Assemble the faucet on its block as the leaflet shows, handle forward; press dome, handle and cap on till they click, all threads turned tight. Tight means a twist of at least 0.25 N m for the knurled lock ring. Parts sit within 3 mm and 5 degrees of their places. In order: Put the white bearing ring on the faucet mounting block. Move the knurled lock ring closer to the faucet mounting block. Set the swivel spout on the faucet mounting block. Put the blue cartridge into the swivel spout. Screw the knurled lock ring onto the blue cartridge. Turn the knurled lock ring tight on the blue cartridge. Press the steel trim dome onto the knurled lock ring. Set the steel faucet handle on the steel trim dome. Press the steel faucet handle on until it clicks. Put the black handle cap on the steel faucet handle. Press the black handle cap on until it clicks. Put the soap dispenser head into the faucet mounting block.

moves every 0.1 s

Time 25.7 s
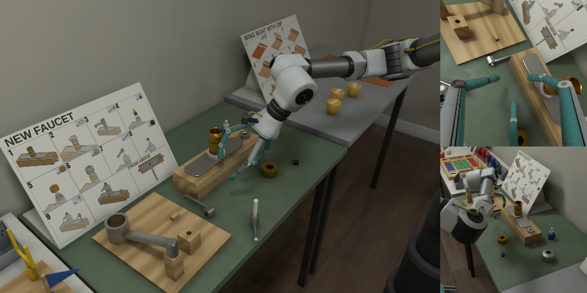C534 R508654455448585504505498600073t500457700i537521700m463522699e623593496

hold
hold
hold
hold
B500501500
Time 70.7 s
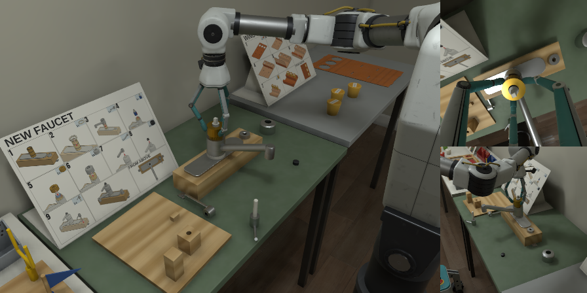C534 R496639481501600501599499486046t500471698i525514699m474515699e584569486

R501498498500572500500
R501499498500572500500
R501499498500572500500
R501498498500573500500
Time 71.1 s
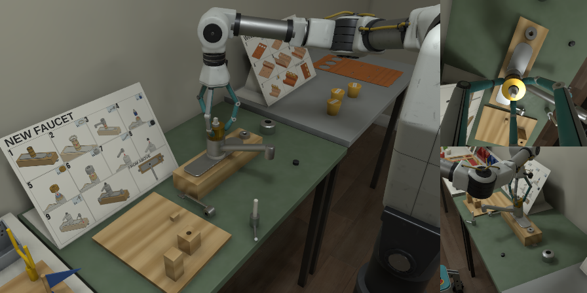C534 R496639481501600500560499420046t500471698i525514699m474514699e584572485

R501498498500573500500
R501498498500573499500
R500499498500572500500t500518496i476488492
R500499498500572500500
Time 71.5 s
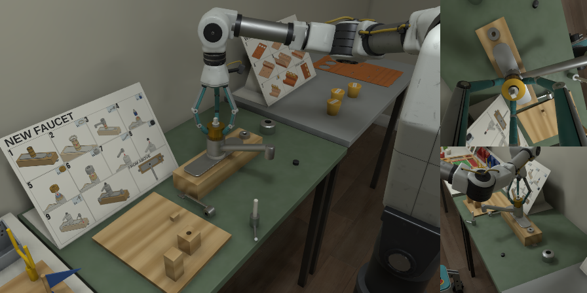C534 R496639481501600499486499401046t500471698i525514699m473514699e584575484

R500498498500572500500t500517496i477488493m524486492
R501499498500573500500
R500498498500573500500t500516496i478489493m523486493
R501499498500569500500m522486493e501515494
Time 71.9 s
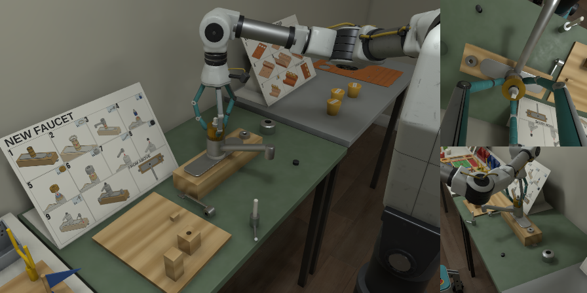C534 R496639481500600498420499441046t500471698i525514699m473515699e585579482

R501499498500551500500i478489493
hold
R500498499
hold
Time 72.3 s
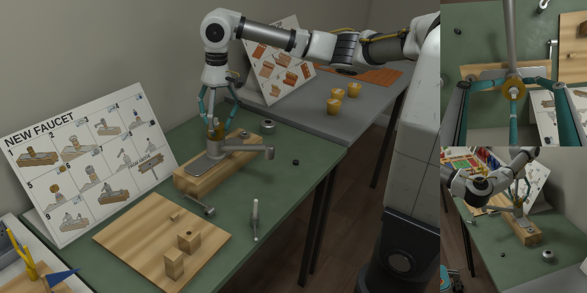C534 R496639481499600498404499471046t500471698i525515699m473515699e585582481

hold
hold
Rt500512497i484491495m517490495
R500497499500497500500t500504499i494497499m506496499
R500497499500478500500t500499500i500501500m499500500
